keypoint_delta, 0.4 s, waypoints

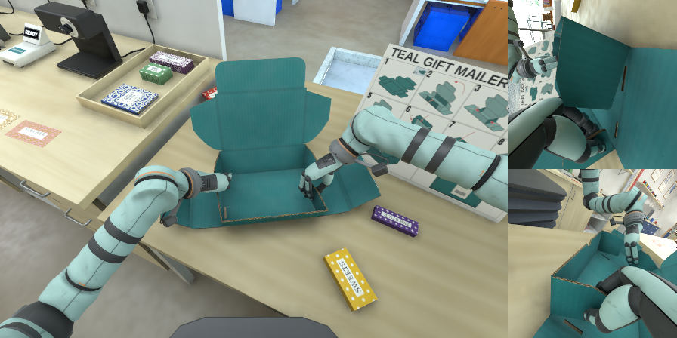R 147 502 299, 1 97 -25, -100 0 -7, 0, tips 7 36 102, 18 42 105, 7 46 106. L -90 507 349, -5 73 68, -100 0 -8, 0, tips 12 -32 104, 17 -41 104, 2 -43 105. Base. Head 0 45. Camera 546, 0 80 60, 100 0 0

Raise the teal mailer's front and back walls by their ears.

R505503500504500500504501499t514523489i498477486m497486492 L504503501497499499497499500t506469484i498518490m502512493 B500500500
